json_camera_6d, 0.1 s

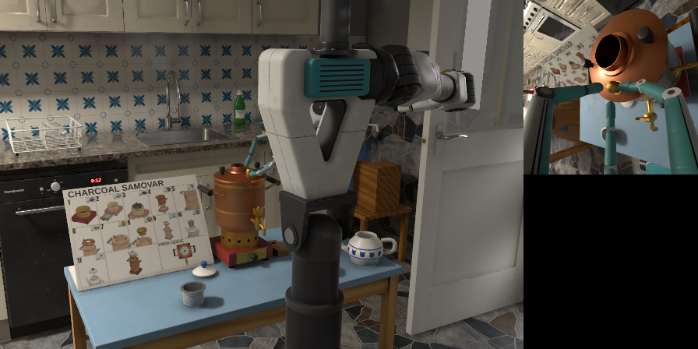R -30 -16 1596, -72 61 33, 65 76 1, 28, tips 0 -20 199, 18 10 199, -18 10 200. Base. Camera 698, 1 -97 -25
{"arm": {"position": [-0.030, -0.016, 1.596], "rotation": [0.240, -0.222, 0.945, 0.649, 0.761, 0.014], "gripper": 0.028, "thumb": [0.000, -0.020, 0.199], "index": [0.018, 0.010, 0.199], "middle": [-0.018, 0.010, 0.200]}, "base": [0.000, 0.000, 0.000]}

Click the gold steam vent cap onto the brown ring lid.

{"arm": {"position": [-0.033, -0.016, 1.593], "rotation": [0.240, -0.223, 0.945, 0.649, 0.761, 0.014], "gripper": 0.027, "thumb": [0.000, -0.020, 0.199], "index": [0.018, 0.010, 0.199], "middle": [-0.018, 0.010, 0.200]}, "base": [0.000, 0.000, 0.000]}
